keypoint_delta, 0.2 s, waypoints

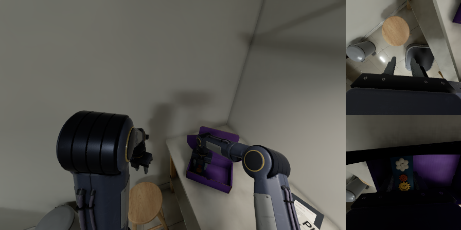R 166 716 480, 0 100 -1, 93 0 -38, 54. L -155 593 377, -1 100 0, 94 1 -33, 40. Base. Camera 761, 0 57 82, 100 0 0

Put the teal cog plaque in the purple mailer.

R500524500511500495488500505 L500500500 B500500500
